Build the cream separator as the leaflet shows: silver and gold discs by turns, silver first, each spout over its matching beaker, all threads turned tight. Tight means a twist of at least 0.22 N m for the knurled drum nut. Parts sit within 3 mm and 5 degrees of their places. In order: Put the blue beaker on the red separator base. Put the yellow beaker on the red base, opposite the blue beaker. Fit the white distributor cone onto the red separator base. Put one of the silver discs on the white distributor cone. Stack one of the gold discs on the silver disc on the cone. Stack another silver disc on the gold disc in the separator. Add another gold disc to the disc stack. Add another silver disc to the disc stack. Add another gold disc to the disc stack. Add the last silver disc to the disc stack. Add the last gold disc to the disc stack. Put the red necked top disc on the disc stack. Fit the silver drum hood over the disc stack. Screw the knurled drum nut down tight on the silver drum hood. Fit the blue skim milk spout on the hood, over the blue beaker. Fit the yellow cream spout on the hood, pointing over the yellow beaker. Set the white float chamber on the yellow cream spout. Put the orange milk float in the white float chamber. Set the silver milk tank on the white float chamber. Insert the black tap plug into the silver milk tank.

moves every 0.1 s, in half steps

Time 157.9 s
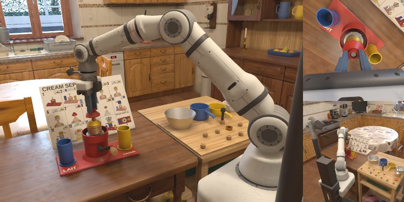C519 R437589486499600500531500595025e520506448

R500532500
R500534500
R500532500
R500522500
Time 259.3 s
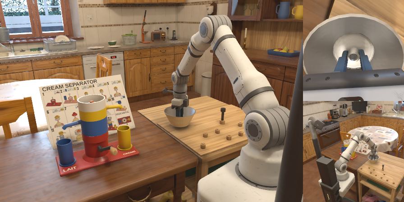C519 R533633555500600500547500588027e557511489

R455412465
R439416455
R431424449500500500500
R426434444
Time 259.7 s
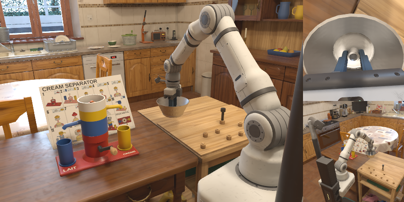C519 R521614547500600500547500588027e555502478

R422438443
R422440443
R422440443
R423440443
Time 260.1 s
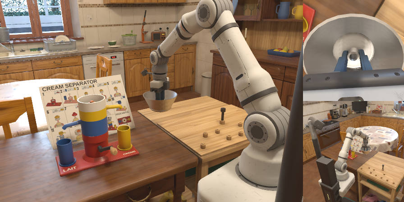C519 R505602535500600500547500588027e550497468

R423442441
R422440443
R422440443
R422440443
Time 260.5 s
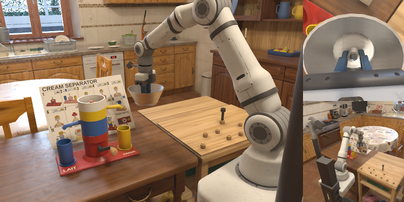C519 R489590523500600500547500588027e546494460

R423442441
R421440441
R422440443
R422440443
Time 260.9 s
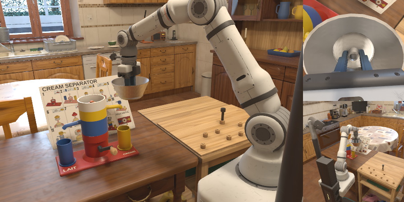C519 R474580513500600500547500588027e541494454

R423442443
R423442443
R421444441
R419450440
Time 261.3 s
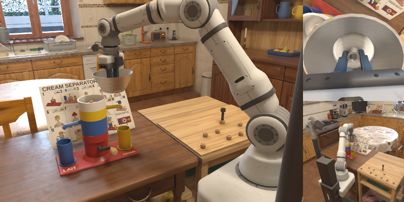C519 R456566499500600500547500588027e534496450

R417458440
R422480443
R431502449
R455524467
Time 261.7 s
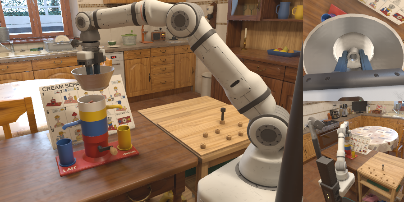C519 R440562488500600500547500588027e524503447

R479532485
R497522497501500502500
hold
R502498499
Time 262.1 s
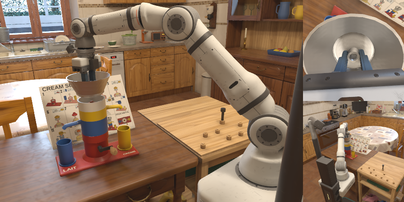C519 R437567486499600500547500588027e522504447

hold
hold
hold
R504504499
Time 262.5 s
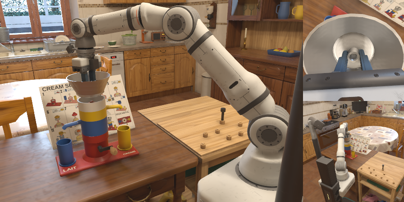C519 R437567486499600500547500588027e522504447

R503510497
R503516497
R501516498
R502516499
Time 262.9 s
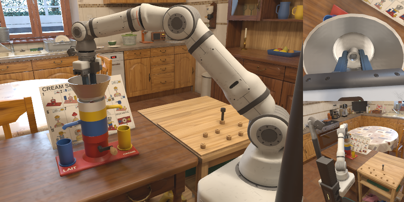C519 R437570485499600500547500588027e522504447

R500514500
R502512499
R502508499
R500502500
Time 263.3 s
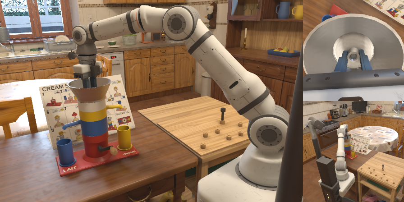C519 R437573485500600500547500588027e522504447

hold
R500498500
hold
R502500499500500500511
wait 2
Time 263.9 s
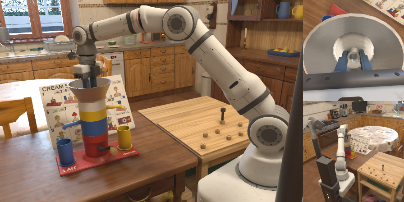C519 R437573485500600500547500588030e522504447

hold
R500494500
R502470501
R507444504
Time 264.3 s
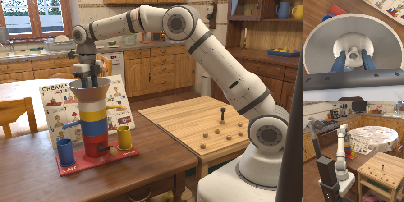C519 R438571486500600500547500588038e522504447

R530422512501500502500
R555418524503500503500
R581438537504500505500
R596466546504500505503
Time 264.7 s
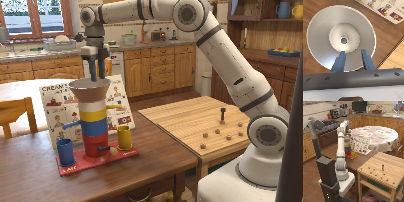C519 R448556490497600502547500588038e532496446

R603494550502500506500
R606508551502500506500
R606520551504500505500
R602528550504500505500
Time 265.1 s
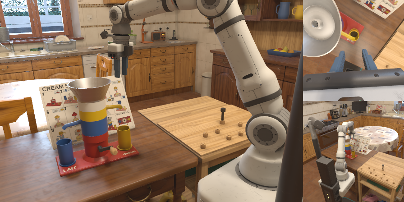C519 R469557501492600503547501588041e549487444

R601534548503500503500
R599536549503500503500
R599540549504500505500
R599542547504500505500
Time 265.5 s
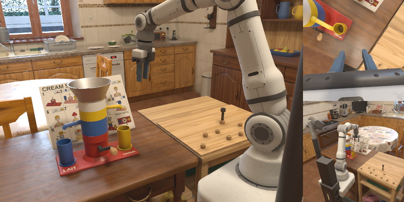C519 R490565511489599505547501588041e560483443

R599544547504500505500
R597542547504500505500
R597544547504500505500
R599544547504500505500
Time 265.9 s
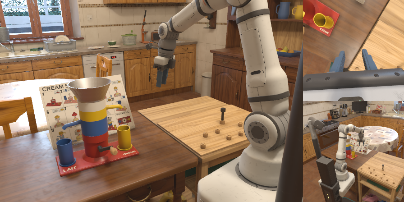C519 R508573519485599507546501589041e568481444

R599544547504500505500
R599542547504500505500
R597542547504500505500
R597544549503500503500
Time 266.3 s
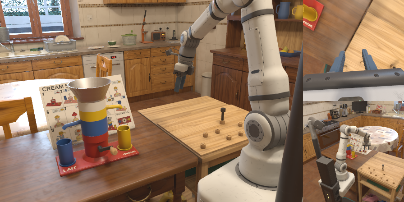C519 R531583530480598510546501589041e573482448

R597544549503500503500
R597544549504500505500
R599542547505500505500
R599544547504500505500
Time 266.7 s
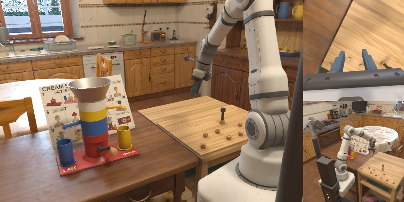C519 R548591539477597511546501589041e578484456

R597544547504500505500
R597544549504500505500
R599542549504502505500
R597542547504502505500
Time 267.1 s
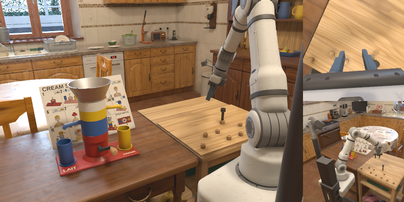C519 R571601550473595514546500589041e585489467

R592542545504500505500
R582540541503500503500
R560536529502500501500
R536534517
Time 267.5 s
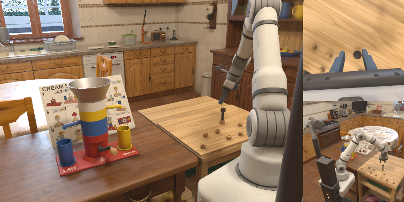C519 R587608557470594515546500589041e594496477

R512522507502500499500
hold
hold
hold
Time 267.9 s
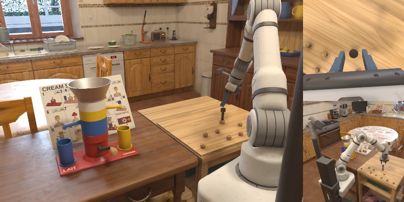C519 R590612559470594516546500589041e595497479

R502520499
R503540497
R501544498
R500530500
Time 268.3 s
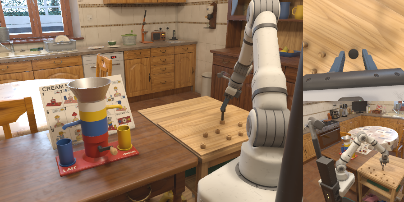C519 R590618558470594516546500589041e595500481

R500516500
hold
hold
R499500498500500500460
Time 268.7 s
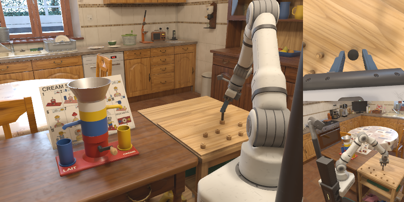C519 R590620558470594516546500589041e596501483

hold
hold
R500498500
hold
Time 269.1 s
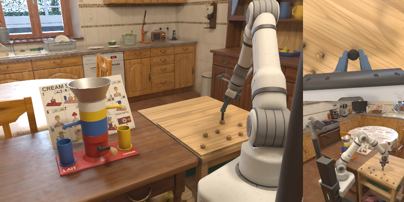C519 R590621558470594516546500589025e596501483

hold
hold
hold
R500472500
R493446498
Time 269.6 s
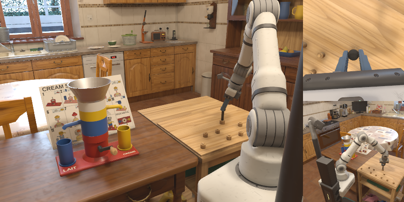C519 R590617559470594516546500589024e595500482

R466430483
R434434467
R413438458
R408442455
